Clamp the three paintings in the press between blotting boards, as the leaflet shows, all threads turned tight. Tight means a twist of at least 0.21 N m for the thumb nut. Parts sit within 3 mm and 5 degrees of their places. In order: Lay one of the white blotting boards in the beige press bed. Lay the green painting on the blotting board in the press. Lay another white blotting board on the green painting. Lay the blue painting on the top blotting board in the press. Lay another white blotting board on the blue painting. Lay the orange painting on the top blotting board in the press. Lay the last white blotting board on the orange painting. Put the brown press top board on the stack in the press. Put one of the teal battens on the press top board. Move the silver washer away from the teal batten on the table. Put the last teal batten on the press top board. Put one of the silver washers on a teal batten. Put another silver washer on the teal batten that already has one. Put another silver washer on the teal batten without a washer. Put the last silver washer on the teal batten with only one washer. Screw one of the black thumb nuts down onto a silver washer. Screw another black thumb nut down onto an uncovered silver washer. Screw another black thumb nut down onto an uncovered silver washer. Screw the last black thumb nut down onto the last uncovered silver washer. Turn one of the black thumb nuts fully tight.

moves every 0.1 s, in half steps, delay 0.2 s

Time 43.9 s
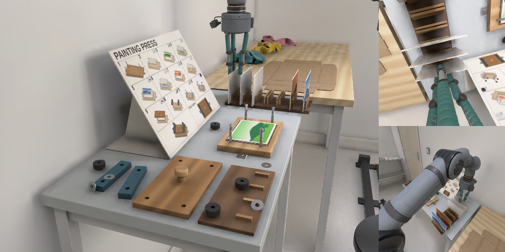C522 R540576568500600499512499401026e595491550

hold
hold
hold
hold
hold
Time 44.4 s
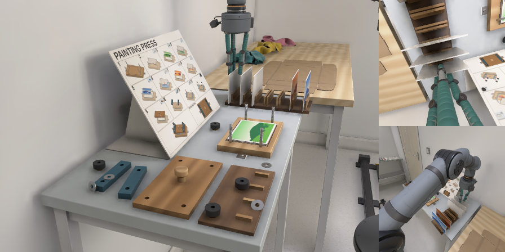C522 R540576569500600499512499401026e595491550

hold
hold
hold
hold
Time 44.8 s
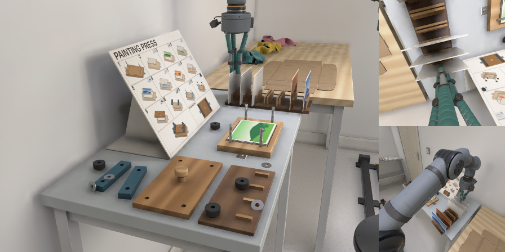C522 R540576569500600499512499401008e595491550

hold
hold
R500496500
R500474500
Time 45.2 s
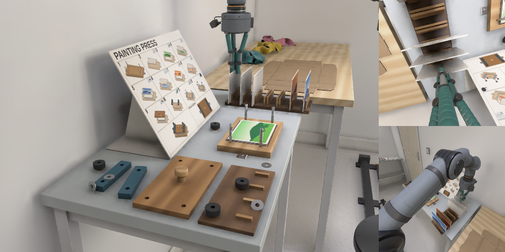C522 R540576569500600499512499401007e595491550

R497448495
R486432470501500504500
R474434442505500509500
R460448410506500513500
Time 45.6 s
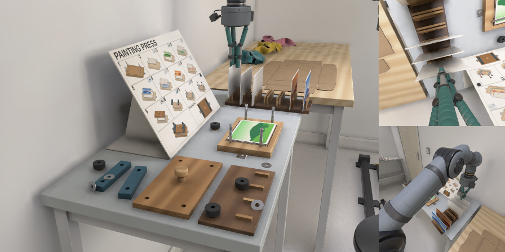C522 R539567567499600499512499401007e596489548

R454464393508500515500
R451470386508496515500
R457472389510486516500
R480474398516458512500
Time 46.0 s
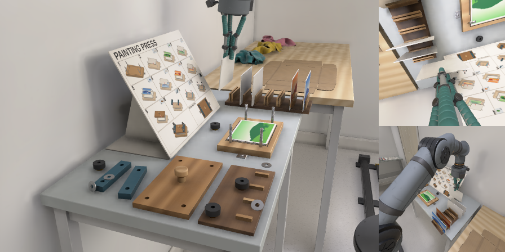C522 R530558545489599504513506401007e596483532

R505476408525428508500
R523478422530410504500
R531482434532406502500
R535486440532406500500
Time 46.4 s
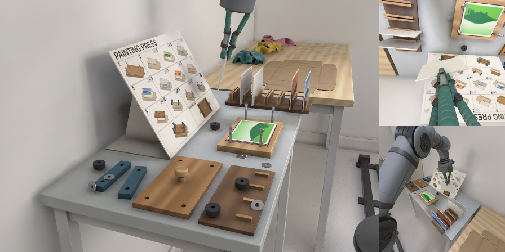C522 R529553526477597513554524419007e604473517

R537490440535408497500
R535494440539408495500
R533498440545410496500
R535504440547414496500
